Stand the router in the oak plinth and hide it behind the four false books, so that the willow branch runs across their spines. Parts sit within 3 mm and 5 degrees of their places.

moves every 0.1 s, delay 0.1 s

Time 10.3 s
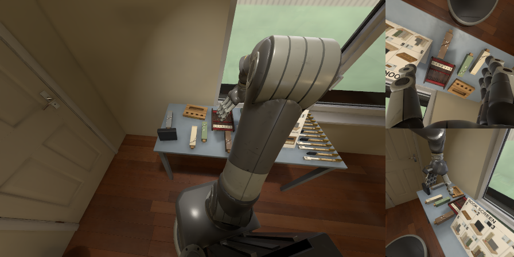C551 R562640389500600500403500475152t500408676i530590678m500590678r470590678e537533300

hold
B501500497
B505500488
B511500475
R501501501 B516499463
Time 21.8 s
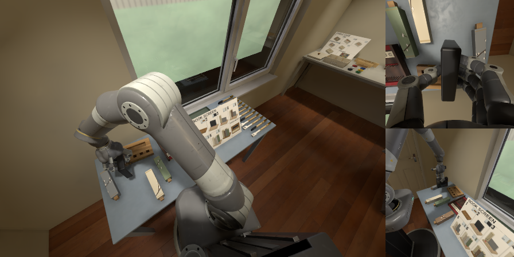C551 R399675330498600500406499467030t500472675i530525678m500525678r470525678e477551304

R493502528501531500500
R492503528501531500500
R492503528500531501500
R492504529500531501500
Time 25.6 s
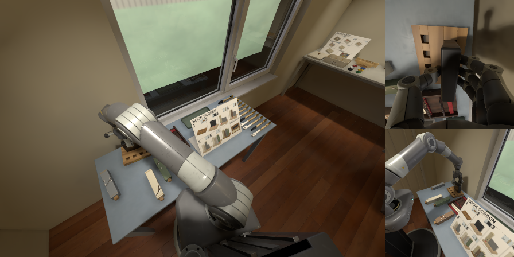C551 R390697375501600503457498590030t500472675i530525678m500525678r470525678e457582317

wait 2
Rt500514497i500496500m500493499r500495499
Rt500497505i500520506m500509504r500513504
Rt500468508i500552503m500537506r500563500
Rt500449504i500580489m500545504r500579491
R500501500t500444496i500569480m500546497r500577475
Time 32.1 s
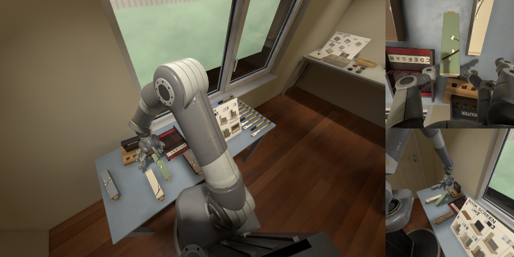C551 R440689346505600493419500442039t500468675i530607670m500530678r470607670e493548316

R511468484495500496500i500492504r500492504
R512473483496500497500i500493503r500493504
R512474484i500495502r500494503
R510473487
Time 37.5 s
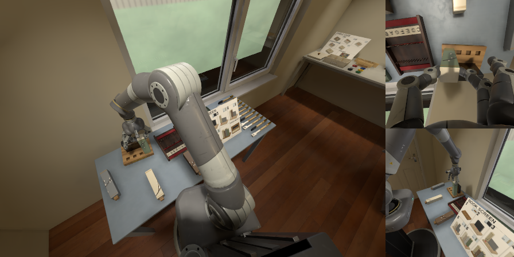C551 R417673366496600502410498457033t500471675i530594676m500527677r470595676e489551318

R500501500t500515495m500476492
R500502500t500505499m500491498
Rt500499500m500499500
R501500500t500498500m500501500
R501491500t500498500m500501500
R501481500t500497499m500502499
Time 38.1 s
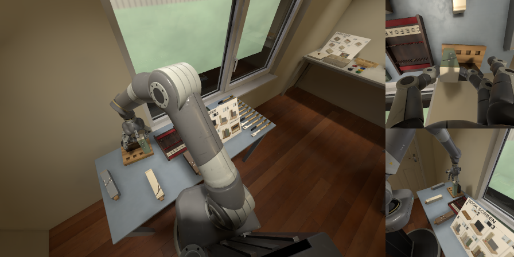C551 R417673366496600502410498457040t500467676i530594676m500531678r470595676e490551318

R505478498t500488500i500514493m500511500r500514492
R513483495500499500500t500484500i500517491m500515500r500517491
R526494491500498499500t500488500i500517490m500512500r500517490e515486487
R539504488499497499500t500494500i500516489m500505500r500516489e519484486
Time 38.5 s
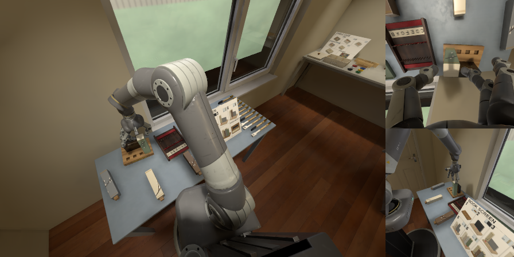C551 R421665365496600503410498456064t500456676i530608669m500543678r470609669e495545313

R549513486499496499500t500499500i500513490r500512490
R553518486499496499500i500509493r500509493
R554521486499496498500i500505496r500504496
R554523486499497498500r500503497
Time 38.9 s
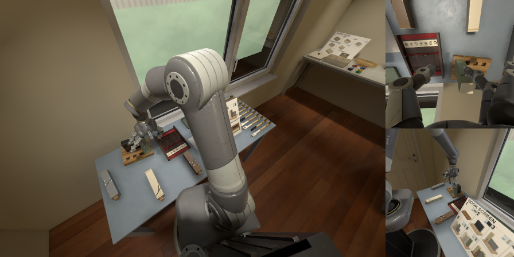C551 R443671359497600502413498451069t500453675i530624658m500545678r470620661e505539308

R554524488499497499500r500505496
R554525490499497499500
R553527491499497499500
R552528493500498499500
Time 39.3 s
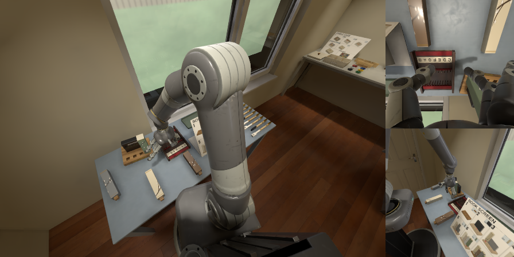C551 R467682353499600500416499446069t500453675i530624657m500545678r470622659e512537308

R549526496500499499500
R543523498500499499500
R531517499500499499500
R519511500
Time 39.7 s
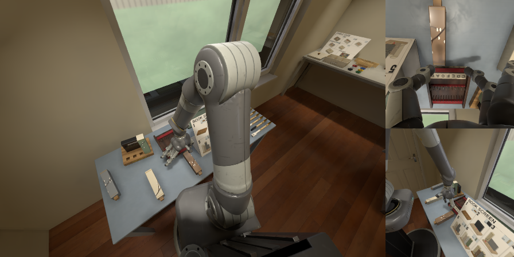C551 R485692352499600500417499445069t500453675i530624657m500545678r470623658e516538311

R509505500
hold
R500500500
hold
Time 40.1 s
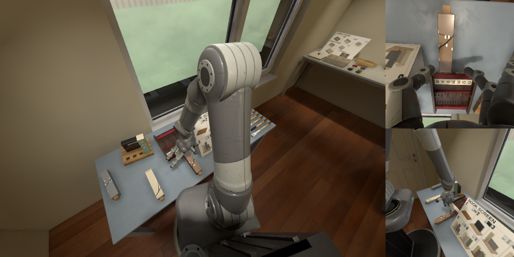C551 R490695352500600500417500444069t500453675i530624657m500545678r470623658e517539313

hold
hold
hold
R498506509t500505500m500495500r500501498
R497514519
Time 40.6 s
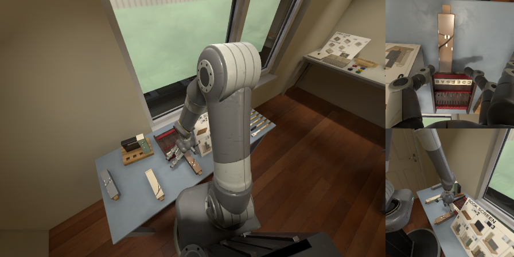C551 R490696353500600500417500444067t500454676i530624657m500544678r470623659e516540315

R496524522t500500501m500499500
R496531519t500505500i500499501m500492499r500503498
R498531510t500502500i500500499m500498500r500505496
R500528503t500506499i500499500m500492499r500503497
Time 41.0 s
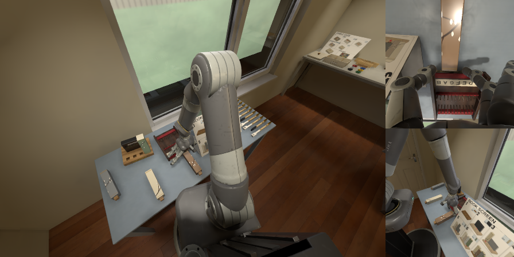C551 R489708361500600499417500444057t500458676i530623658m500538678r470622659e512549328

R500523499t500501500i500502498m500502500r500502498
R500517500r500502498
R500509500i500505496r500502498
Rt500499500i500505496r500503497
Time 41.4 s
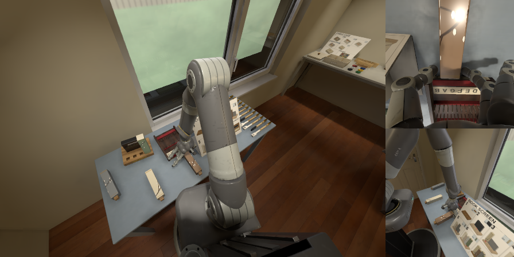C551 R488715361498600499417498444056t500459676i530622660m500539678r470625657e510554333

Ri500502498r500501499
R499502499501500497500
Ri500501499
Ri500503497r500501499
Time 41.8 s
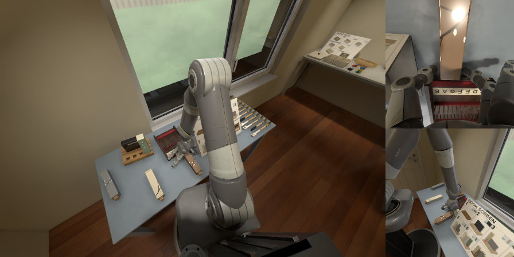C551 R488716361498600500417498444058t500459676i530622659m500539678r470626656e511554334

Rt500504500i500503497m500496500r500498501
R500502500t500512500m500489500
R500503500m500489500
Rt500512500i500503497m500489500r500499501
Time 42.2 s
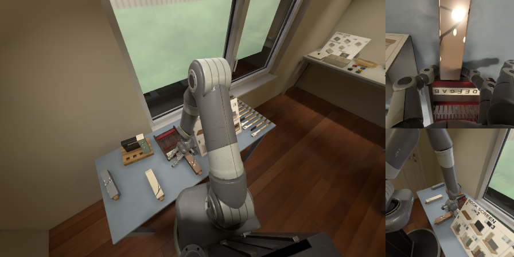C551 R488716361497600500417498444042t500466676i530622660m500532678r470626656e511554334

Rt500501499i500503498m500497499
Rt500505498i500499500m500489497r500496504
R500501500t500510496i500495504m500482494r500491508
R500491500t500512496i500492506m500481494r500489509
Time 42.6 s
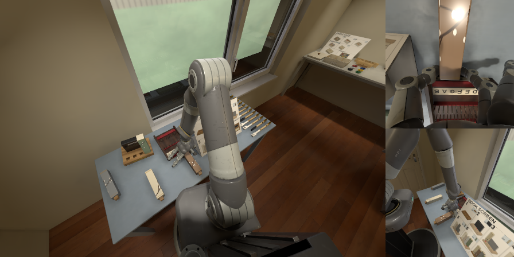C551 R488716361497600500417497444040t500467676i530621660m500531678r470626656e511554334

R499479499500499496500t500514497i500492506m500479494r500490508
R494465494499495496500i500492506r500492506
R489456490498490496500t500513497i500492505r500492506e503475466
R489456488497488496500i500492505r500492505e503477467
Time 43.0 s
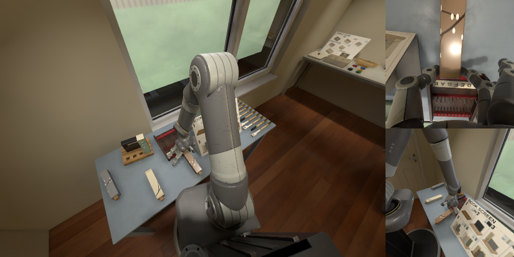C551 R486702359501600498422500437039t500468676i530610668m500530678r470614666e513545323

R489460487496489496500t500513496i500492505r500492505e504482472
R495463491495493495500i500492505r500492505e506486476
R500465495495497496500i500492504r500492505e506489479
R502469497496499497500i500494503r500492505e506490482
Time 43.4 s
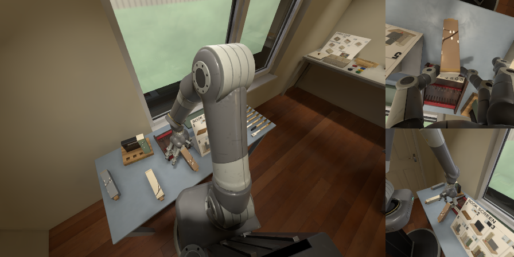C551 R484686354508599493430501429039t500468676i530600674m500530678r470603672e515538311

R503474496498500497500
R504475496t500511497i500496502m500482495r500497501
R503474497t500509498m500484496r500499500
R502475498t500508498i500497501m500487496r500499500
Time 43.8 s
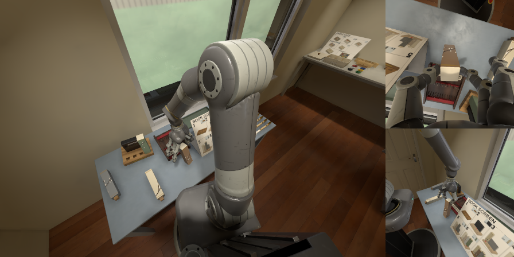C551 R485674353510599492430501429039t500468676i530595676m500530678r470598675e518534302

R500478500499500500500t500507498m500489497r500497501
R499484501t500505499m500491498
R500491500
R501496500
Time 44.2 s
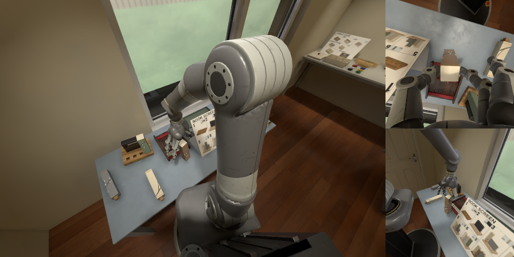C551 R485667353510599491430501429039t500468676i530594677m500530678r470595676e520533298

hold
hold
Ri500501500
hold
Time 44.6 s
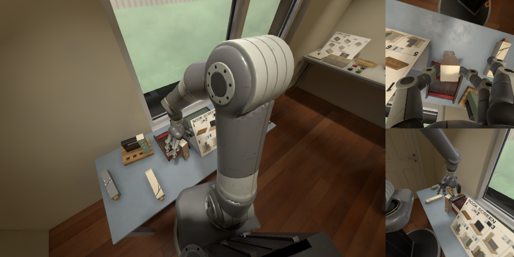C551 R485667353510599491430501429040t500467676i530594677m500531678r470595676e520533298

hold
hold
R491495498500501500500t500509498m500486496
R479490495500503500500t500510497m500485495
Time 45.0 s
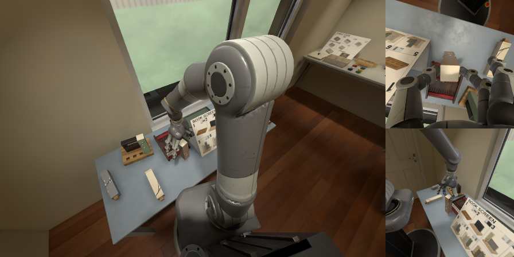C551 R484666352510599491430501429040t500467676i530595677m500531678r470595676e519532297

R465486491501504501500
R455484488501505502500t500511497m500484495
R448484486501506502500t500513496m500480494
R444487485500506501500t500515495m500477492
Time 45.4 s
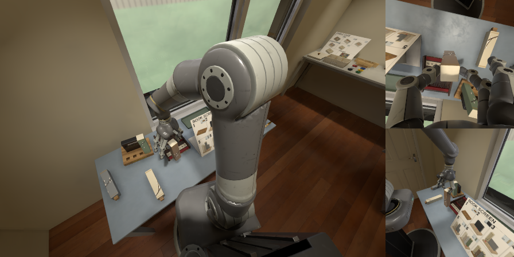C551 R465660348507599492424500435039t500468676i530595677m500530678r470595676e516533296

R442490486500506501500t500517495m500474491
R441492487501506502500t500519494m500471489
R442495488501507503500t500521493m500468487
R441498490501507503500m500468488
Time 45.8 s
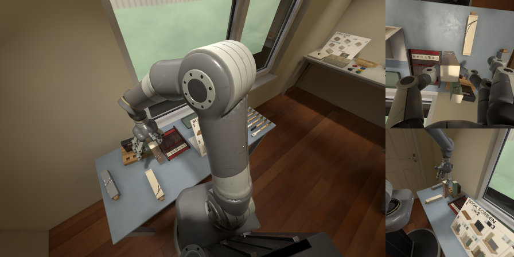C551 R439656342505600493418500443039t500468676i530595677m500530678r470595676e507536301

R440501495501506502500
R440505500501506502500
R443509508502506502500
R447512516502506502500
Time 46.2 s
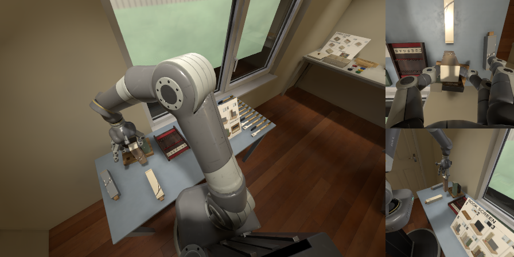C551 R416658341503600493413499450038t500468676i530595677m500530678r470595676e496542307

R457514522501505503500
R469515526501503503500
R482512524501502502500
R490508518
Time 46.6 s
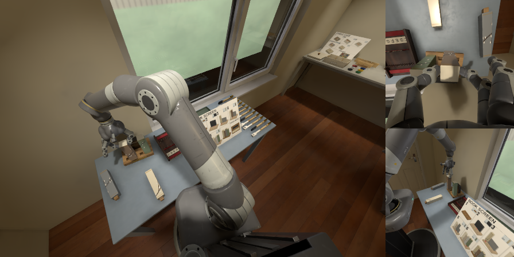C551 R398664351501600495410498456038t500468676i530595677m500530678r470595676e480556317

R495505512
R498503508501500501500
R500502504
R501503502
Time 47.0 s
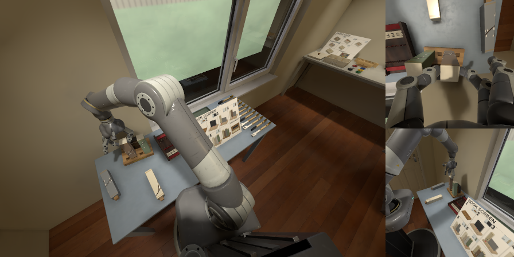C551 R396666355500600495410498456038t500468676i530595677m500530678r470595676e479559319

R501503500
R501503500
hold
R500500500
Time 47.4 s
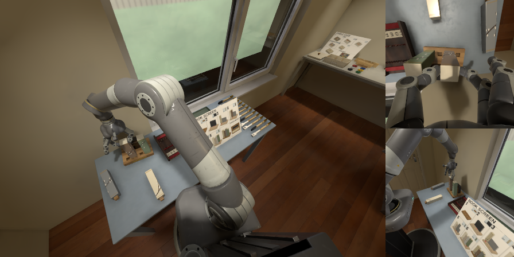C551 R397668355500600495410498456038t500468676i530595677m500530678r470595676e478559319

hold
hold
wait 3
R499502503
R498505505
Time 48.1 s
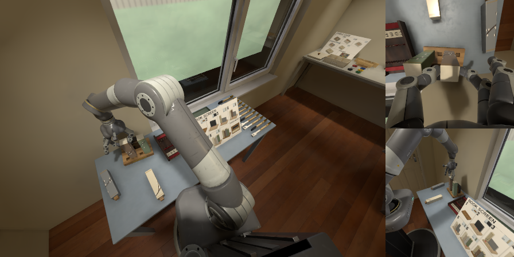C551 R396668355500600495410498456038t500468676i530595677m500530678r470595676e478560319

R498507504
R499508501
R500508500
R501508500
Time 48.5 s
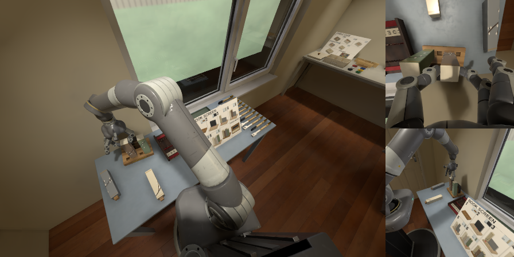C551 R396671356500600495410498456038t500468676i530595677m500530678r470595676e477562321

R501508501
R500507501
hold
hold
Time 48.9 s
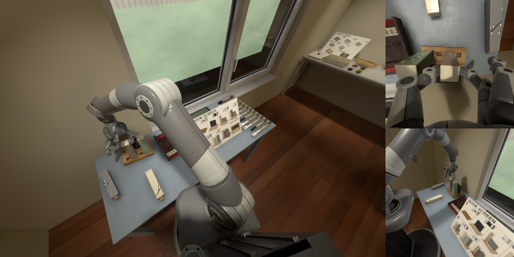C551 R396675357500600495410498456038t500468675i530595677m500530678r470595676e476563321

hold
R500501500t500515496m500476492
R500502500t500505499m500491498
Rt500499500m500501500
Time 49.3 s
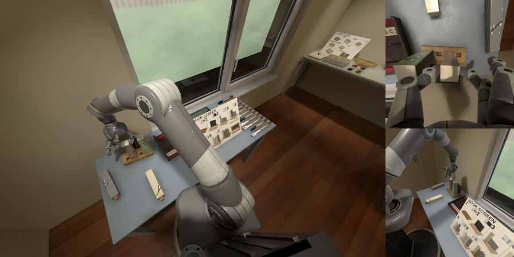C551 R395675357500600496410498456039t500468676i530595677m500530678r470595676e476563322

R500500499t500498500m500502500
R500490499t500497500m500503500
R499478499t500496500m500503500
R493473494500499500500t500487500i500515492m500511500r500515492
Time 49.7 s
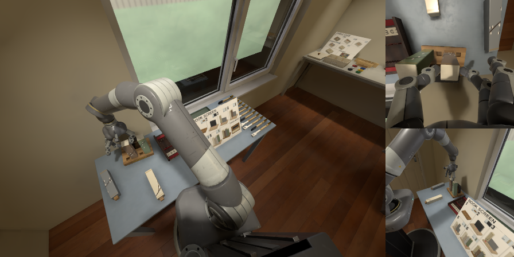C551 R395670357500600495410498456046t500465676i530595677m500534678r470595676e477561320

R484477487501497500500i500522487m500511500r500517491
R469489476501494500500i500522486r500519488
R458501467501491499500i500514490r500516489
R455515462502490499500i500509493r500512490
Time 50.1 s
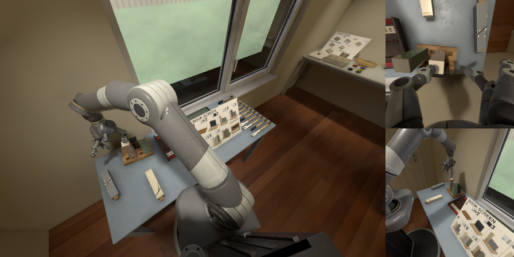C551 R383665347500600497414499449067t500454676i530619662m500544678r470617664e470564316

R457527462502491500500i500505495r500507494
R461536464502492501500i500503497r500503497
R465543467501492501500i500504496
R471546470501493501500i500503497
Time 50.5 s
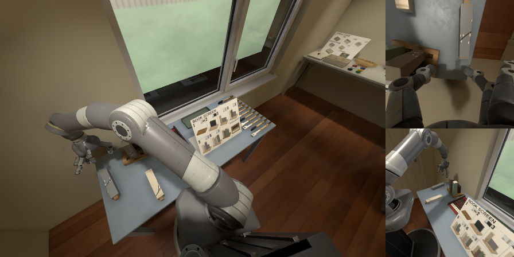C551 R366679331502600499422501438068t500453676i530621661m500545678r470620661e455578311

R477545475501495501500i500503497r500505496
R485535483501497502500
R492524491501498502500i500503497
R497511497500499501500i500503497r500501499
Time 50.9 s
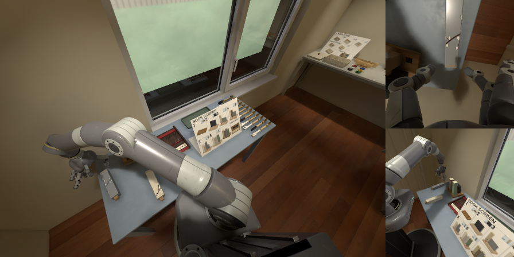C551 R358695323501600500425501434068t500453676i530619662m500545678r470625657e448589307

Ri500503497
Ri500506494
hold
R500500500
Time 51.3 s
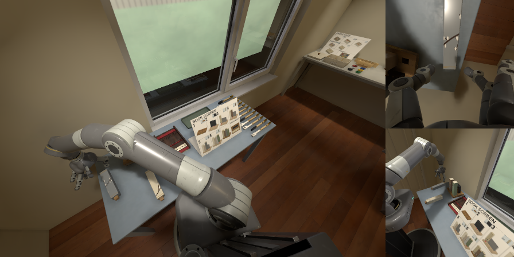C551 R358696323501600500425500433068t500453676i530618662m500545678r470625657e448589307

hold
hold
hold
R496507504t500505500m500495500
R492516509
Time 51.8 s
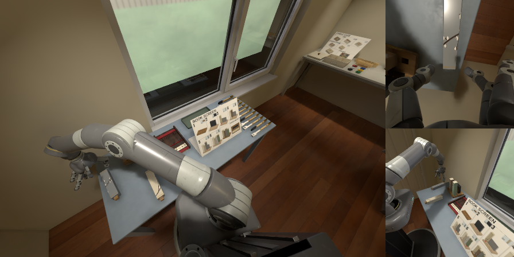C551 R358696323501600500425500433068t500453676i530619662m500545678r470625657e448589307

R492527509t500503500m500496500
R494532507t500509499i500503497m500487498r500496503
R497531503t500503500i500506495m500496500r500499500
R499526501t500500501m500502500r500501499
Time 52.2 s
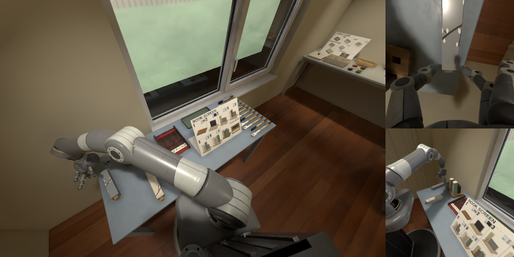C551 R355708327501600500425501434052t500460675i530618663m500535677r470622659e443603308

R500520500t500498500i500505496m500506501
R500514500i500503497
R500508500t500499500
hold
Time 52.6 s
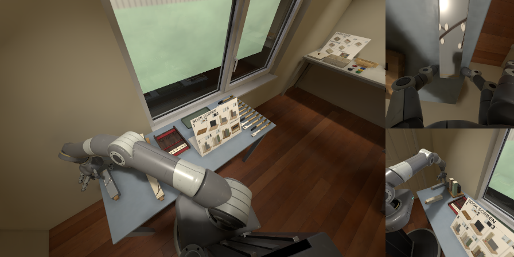C551 R354716327501600500425501434057t500459676i530623658m500539678r470625657e443607308

hold
hold
R500500500t500504500m500496500
R500501500t500512500m500488500
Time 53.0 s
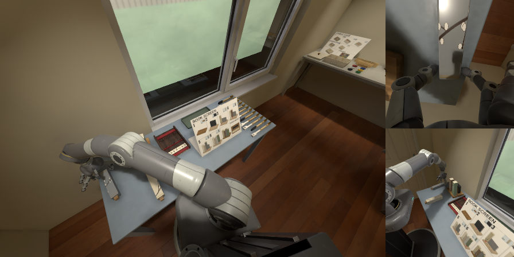C551 R354716327501600500425500433058t500458676i530625657m500539678r470625657e443607308

Rt500512500m500488500
Rt500512500m500488500
Rt500502499i500499501m500495499r500499501
R501499499t500508497i500494505m500485495r500494505
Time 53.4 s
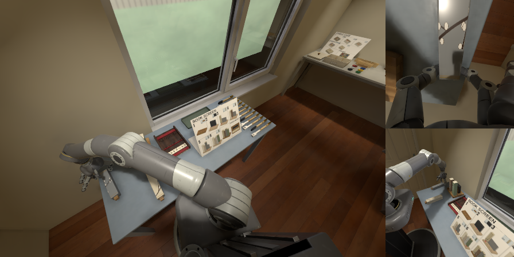C551 R354716327500600500425500433041t500467677i530625657m500531679r470624657e442607308

R502491498t500515495i500493506m500475491r500493506
R503478497t500517494i500492506m500475490r500492506
R507464493t500519494i500492506m500473490r500492506
R511455488i500492506r500492506
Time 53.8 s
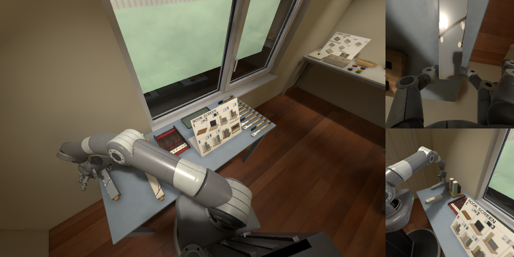C551 R355710325500600500425500433039t500467676i530617663m500529678r470616664e444603308

R516451482499500499500i500492505r500492505
R521451477498500498500i500492505r500492505
R526454472498500497500i500492505r500492505
R529457468498500497500i500492505r500492505
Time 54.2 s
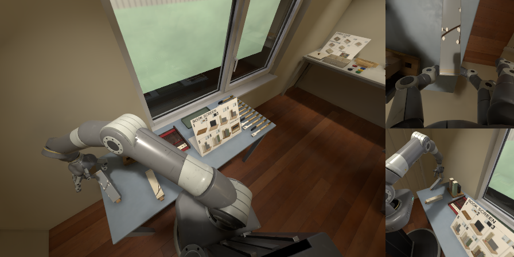C551 R365687315501600499425500433039t500467676i530606671m500529678r470605671e453577305

R532463464498500498500i500492505r500492504
R534468463498501498500
R533476464i500496502r500495502
R529481467
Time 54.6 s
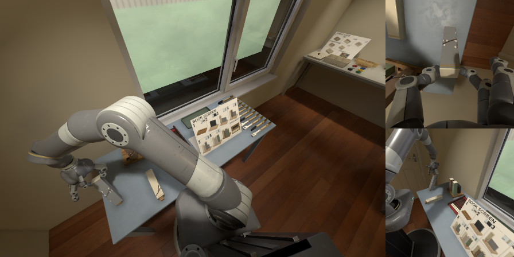C551 R378673299502600497425500434038t500468676i530598675m500529678r470597675e465559299

R523479473
R517474480
R511475488i500499500r500499501
R506481494
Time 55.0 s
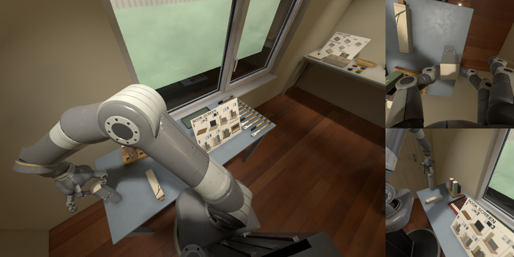C551 R386663290502600497425500434038t500468675i530596676m500529678r470596676e473550295

R502487498
R500492499i500499500r500499500
R500496499
hold
